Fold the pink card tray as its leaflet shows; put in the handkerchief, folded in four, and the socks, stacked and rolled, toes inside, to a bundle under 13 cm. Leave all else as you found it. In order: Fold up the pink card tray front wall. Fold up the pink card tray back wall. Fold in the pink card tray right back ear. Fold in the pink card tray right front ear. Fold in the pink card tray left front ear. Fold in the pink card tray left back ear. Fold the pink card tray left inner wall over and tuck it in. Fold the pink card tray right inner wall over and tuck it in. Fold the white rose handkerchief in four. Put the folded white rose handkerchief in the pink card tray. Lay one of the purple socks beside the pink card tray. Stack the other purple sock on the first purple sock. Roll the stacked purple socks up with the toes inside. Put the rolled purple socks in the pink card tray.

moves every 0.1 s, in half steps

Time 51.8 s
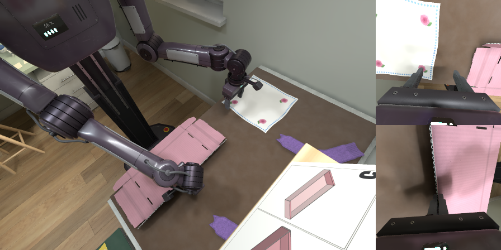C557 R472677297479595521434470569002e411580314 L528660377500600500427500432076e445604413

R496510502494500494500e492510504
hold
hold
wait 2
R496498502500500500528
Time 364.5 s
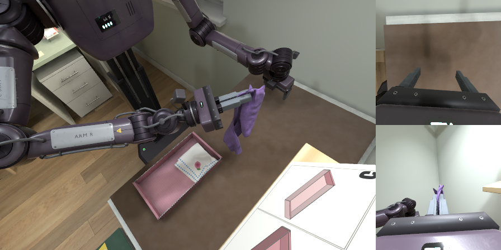C557 R525586323597483518518500402004e388574293 L576661387525595520557502418090e498609437

R476494499498484500500 L501500474509522474500
R476494499498486502500 L501498472509522476500
R478494499500486502500 L501496470507524476500
R478494499500484500500 L501496468505524476500
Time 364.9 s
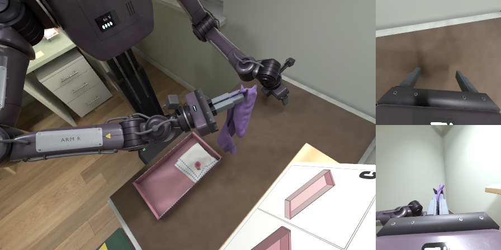C557 R520585323595484527527500404004e384570291 L577661381544588520544499410090e501607442

R478492499500484500500 L501496468503524478500
R476492499500484502500 L501494466503526478500
R476494499498484502500 L497492464503526478500
R476494501500486500500 L497492462501526478500
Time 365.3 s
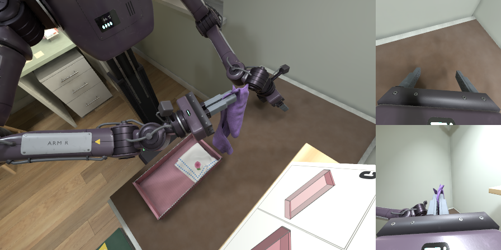C557 R515584322591485539540500408004e380567290 L577660372563577510522495403090e505605445

R478492499500486500500 L495492460499528480500
R478494499498484502500 L495490460499528480500
R478494499498486502500 L493488458499528480500
R480494501500488500500e500488496 L493488458497530482500
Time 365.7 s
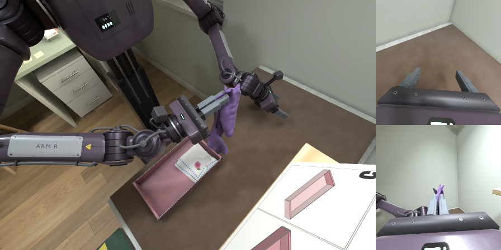C557 R510583322586486549549500413004e377564289 L576658362575566494499492400090e509603447

R484496501500490500500 L489488458497530482500
R486498500500490500500 L487488458497530484500
R488496500500492500500 L488484454495530484500
R492496502498494500500 L485484455495530484500e512492502
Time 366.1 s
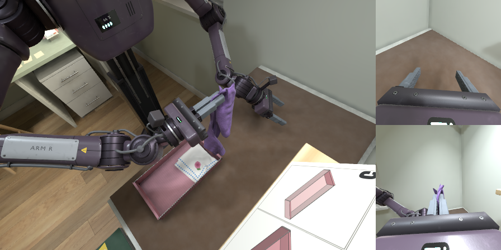C557 R508582322583486554555500416004e376562289 L573656352579556474475491404090e510602448

L483484457495530484500e514490504
R498498502 L483484457492530486500
R498498502 L481484457494530488500
L479482457494532488500
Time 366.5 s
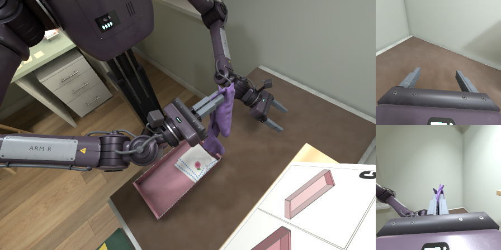C557 R507582322582487555555499417004e376561288 L570653342576546454452491413090e513600450

L475480459492532488500
L473480461492532488500
L473480463492532488500
L473478465492532490500
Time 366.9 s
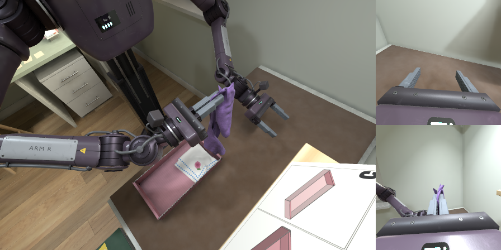C557 R507582322582487555555499417004e376561288 L564649333566537434432492428090e515598452

L471478467494532490500
L471478469494532490500
L469478473492534492500e522480503
L471478477492534492500
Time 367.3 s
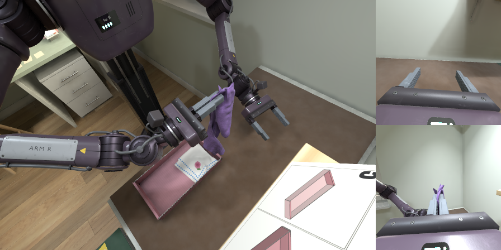C557 R507582322582487555555499417004e376561288 L557644326549529418415494448090e518594453

L471476481492532494500
L470476485494534494500
L470474489494534494500
L470472493492534496500
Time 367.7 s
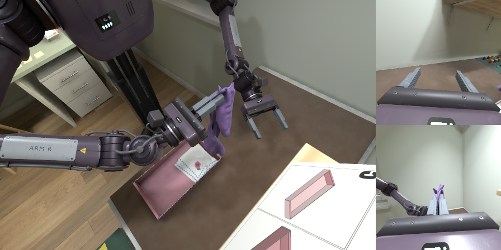C557 R508582322582487555555499417004e376561288 L551639323527522406404496471090e522589455

L472470497492534496500
L472472501494534496500
L472470503494534496500
L472468507494534496500
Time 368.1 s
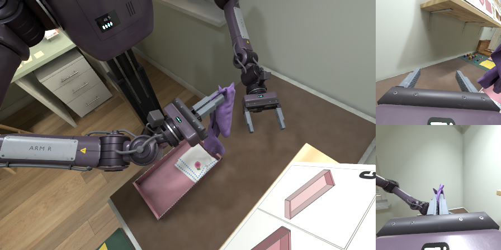C557 R508582322582487555555499417004e376561288 L545632323503517402400498497090e526584457

L472464509492534498500
L470464513494534498500
L469462515494534498500
L469458515494534500500
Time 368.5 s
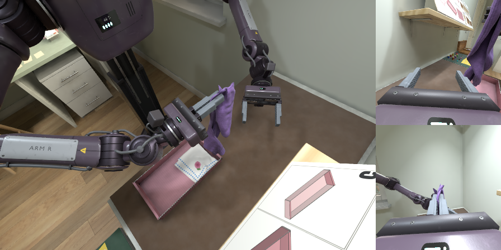C557 R508582322582487555555499417004e376561289 L539625326477513403403500523090e529579458

L471454519494534502500
L471450523494534502500
L473448527494534502500
L473446527494534502500
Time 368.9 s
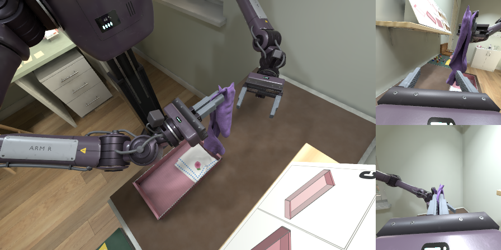C557 R508582322582487555555499417004e376561288 L533614331453508412412500547090e533573458

L477442529494532504500
L481442531494530504500
L483448529494526504500
L487456526494522504500
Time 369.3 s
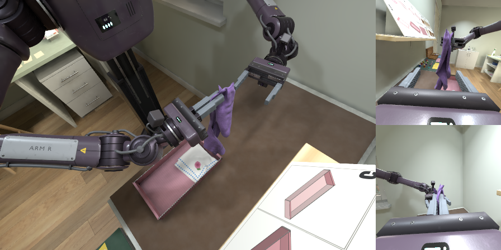C557 R508582322582487555555499417004e376561288 L530603337437503423423499563090e535567458

L487464520496516502500
L490472512498512502500
L492484506
hold
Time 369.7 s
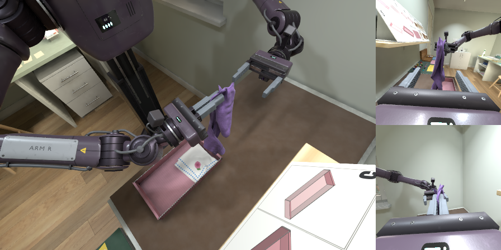C557 R508582322582487555555499417004e376561288 L528597340430500429429499570090e536565458

hold
hold
hold
hold
L496500502
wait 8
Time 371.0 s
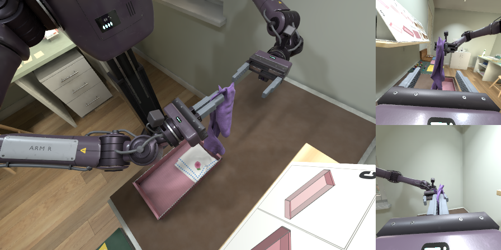C557 R508582322582487555555499417004e376561289 L528597340430500429429499570090e536565458

L490496494
L482496487
L475494481500502500500e505500482
L471492477500502500496
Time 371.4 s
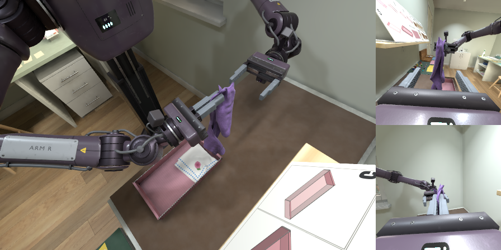C557 R508582322582487555555499417004e376561289 L525597337429500429429499571090e537565456

L467492471
L461492467500502500492
L459492467
L459492467500502498494
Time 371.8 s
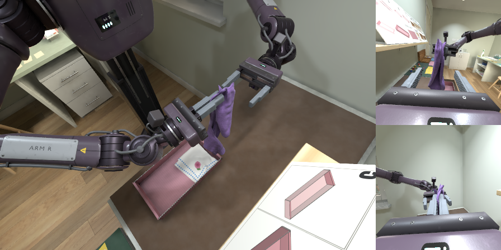C557 R508582322582487555555499417004e376561289 L518595331428500430430499572082e537567452

L459492467
L459492465500502500491
L459494467500504500500
L461494467500504500491
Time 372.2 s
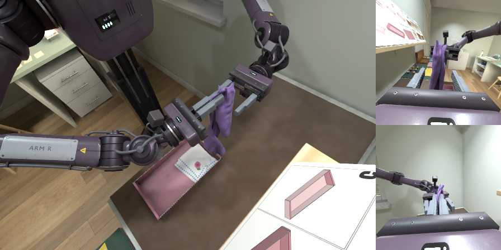C557 R508582322582487555555499417004e376561289 L509594323427500431431500573066e537569445

L465494471
L469494477500502500493
L475496481500504500500
L480498487
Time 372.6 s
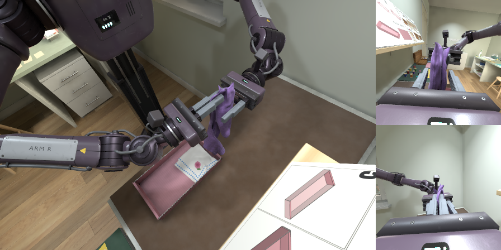C557 R507582322582487555555499417004e376561289 L502593316425500434434499575050e537571439

L488498494
hold
hold
L500498504500500500471
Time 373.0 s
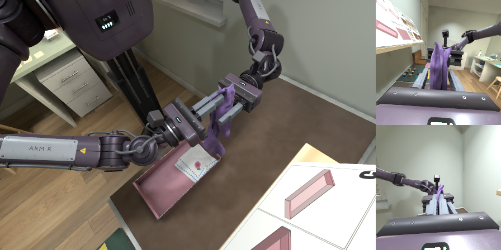C557 R507582322582487555555499417004e376561289 L500593315425500434434499575050e536572438

L500498502
hold
hold
hold
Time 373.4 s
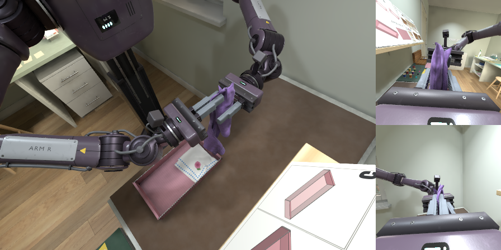C557 R507582322582487555555499417004e376561289 L501593315425500434434499575032e537572438

hold
hold
hold
hold
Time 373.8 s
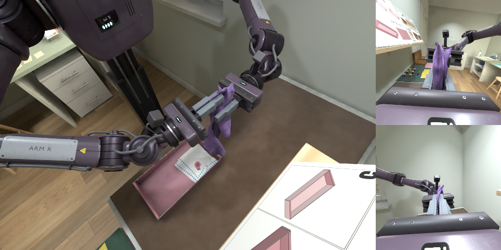C557 R507582322582487555555499417004e376561289 L501593315425500434434499575021e537572438

hold
L500498504
hold
hold
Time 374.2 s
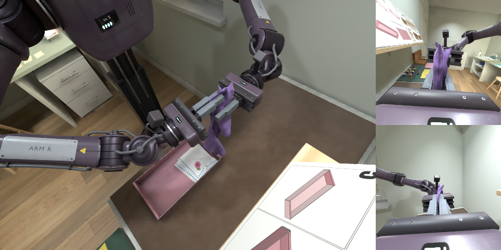C557 R507582322582487555555499417004e376561289 L501593315425500434434499575021e537571439

hold
hold
hold
hold
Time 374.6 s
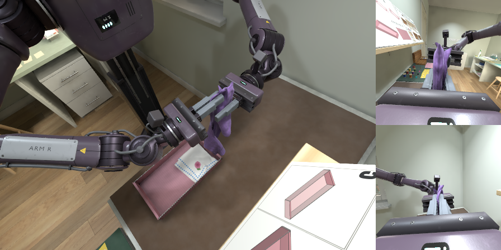C557 R507582322582487555555499417004e376561289 L501593315425500434434499575021e537571439

hold
hold
hold
hold
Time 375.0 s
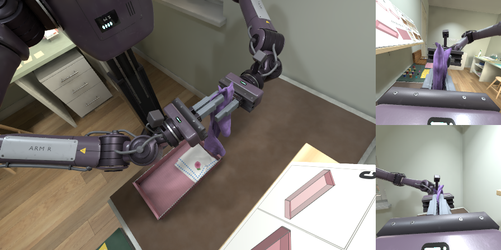C557 R507582322582487555555499417004e376561289 L501593315425500434434499575021e537572439

hold
hold
hold
L498504502
L498510502
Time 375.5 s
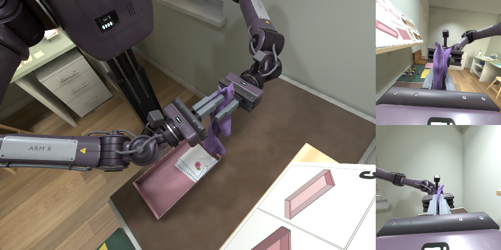C557 R507582322582487555555499417004e376561289 L501594315425500434434499575021e536572439

L498514502
L498518502
L498524502
L498526502
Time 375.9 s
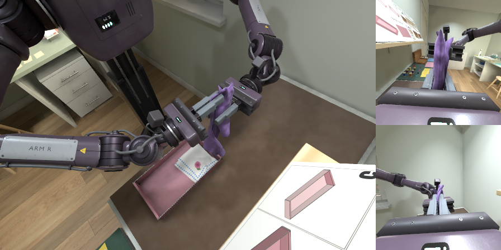C557 R507582322582487555555499417004e376561289 L501598315425500434434499575021e536573438

L498528502
L496528502
L498526500
L498526500
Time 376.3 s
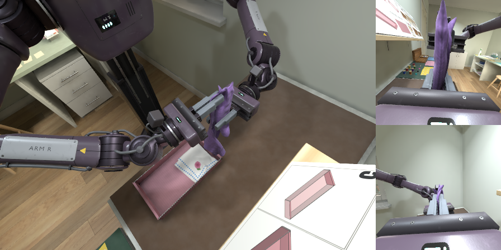C557 R507582322582487555555499417004e376561289 L501605315425500434434499575021e535575436

L496528502
L496528502
L498526500
L496526500
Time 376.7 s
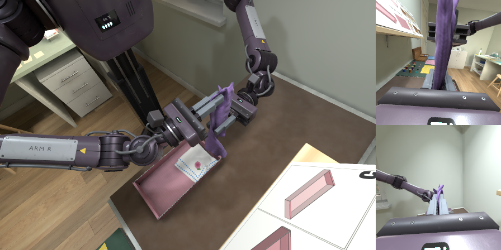C557 R507582322582487555555499417004e376561289 L500610315425500434434499575021e534577434

L496528500
L496528500
L496526500
L496526500
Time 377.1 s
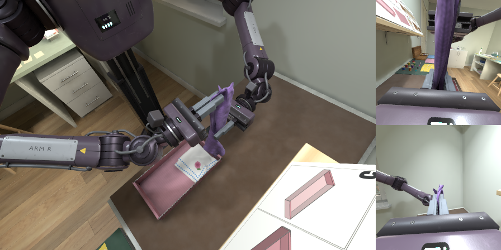C557 R507582322582487555555499417004e376561289 L500617314425500434434499575021e532579432

L496526500
L494526500
L494528500
L494528500
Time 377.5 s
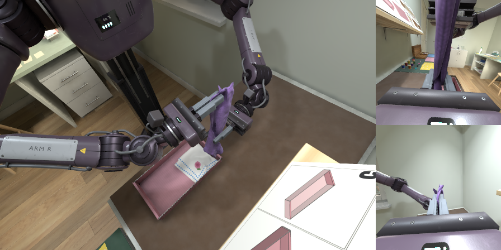C557 R507582322582487555555499417004e376561289 L499624314425500434434499575021e531581429

L492526498
L494524498
L494522500
L494520500
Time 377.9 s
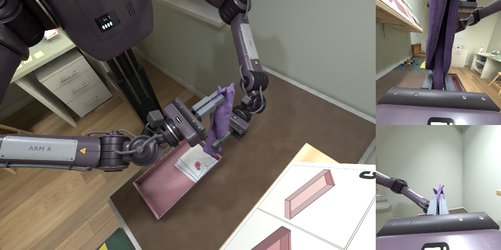C557 R507582322582487555555499417004e376561289 L498630313425500434434499575021e529583426

L494514500
L496510500
hold
hold
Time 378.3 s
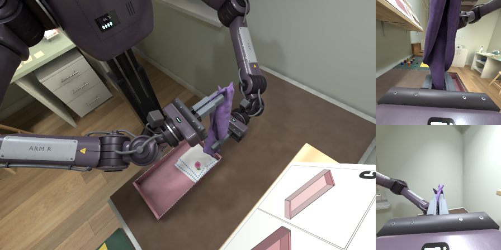C557 R507582322582487555555499417004e376561289 L497632312425500434434499575021e528584425

hold
hold
L500490502500500500508
L500482504500500500519
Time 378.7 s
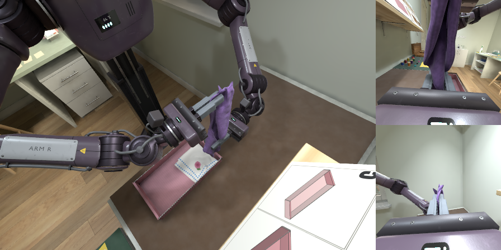C557 R507582322582487555555499417004e376561289 L497631312425500434434499575021e528584425

L502474504
L502468502498500500524
L500460502e514482508
L500456502e516480511
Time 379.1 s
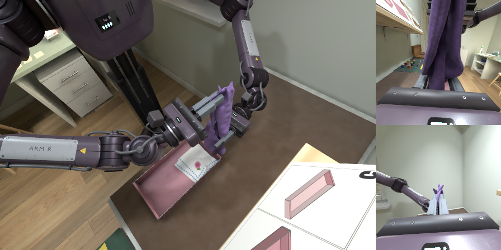C557 R507582322582487555555499417004e376561289 L498624313425500434434500575045e530582428

L500454502
L500454502500500500497
L500458500
L498466500
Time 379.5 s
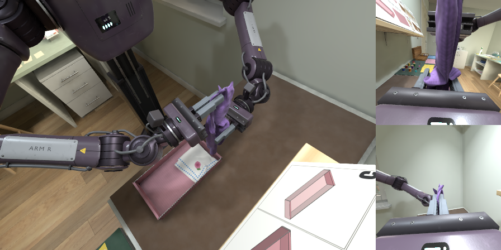C557 R507582322582486555555499417004e376561288 L498615312425500434434500575042e533578431

L496474502
L498478502
hold
hold
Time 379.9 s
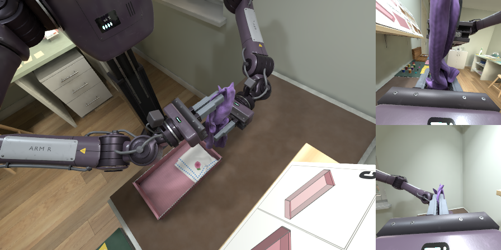C557 R507582322582487555555499417004e376561288 L498611312425500434434500575042e534577432

L498498502500500500472
hold
hold
hold
